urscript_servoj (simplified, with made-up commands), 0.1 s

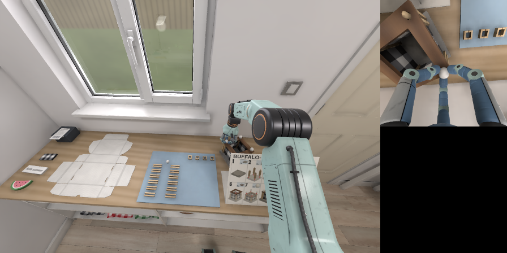R joints 0 48 69 0 55 -56, 613 6 143, 0 1 -100, 56 83 1, 16, tips 0 -16 146, 14 9 145, -14 8 146. Torso joints 284. Base. Camera 54 215 790, 73 5 -69, 6 -100 0
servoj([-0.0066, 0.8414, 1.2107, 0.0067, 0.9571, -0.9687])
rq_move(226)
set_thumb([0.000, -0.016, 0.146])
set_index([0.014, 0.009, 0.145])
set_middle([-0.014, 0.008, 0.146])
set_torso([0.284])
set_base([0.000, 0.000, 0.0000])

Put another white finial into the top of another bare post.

servoj([-0.0066, 0.8424, 1.2098, 0.0070, 0.9567, -0.9690])
rq_move(222)
set_thumb([0.000, -0.018, 0.146])
set_index([0.016, 0.010, 0.145])
set_middle([-0.016, 0.008, 0.146])
set_base([0.000, 0.000, -0.0001])
